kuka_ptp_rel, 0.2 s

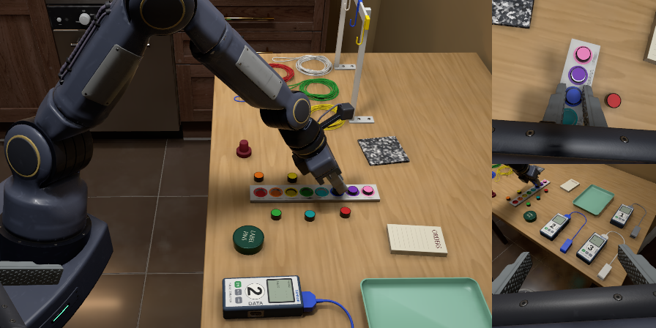R joints -15 -2 -1 114 37 46 94, 405 -47 305, 33 76 -56, 94 -32 12, 110. L joints 6 31 -46 103 45 10 138, 442 559 34, 39 36 -85, 68 -73 0, 20. Torso joints 446. Camera 726 -232 766, -41 65 -64, 84 54 0

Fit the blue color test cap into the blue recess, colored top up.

L: PTP_REL {A1 1.34, A2 0.15, A3 1.56, A4 0.05, A5 0.46, A6 -0.80, A7 -0.74}
L: GRIP(15.1)
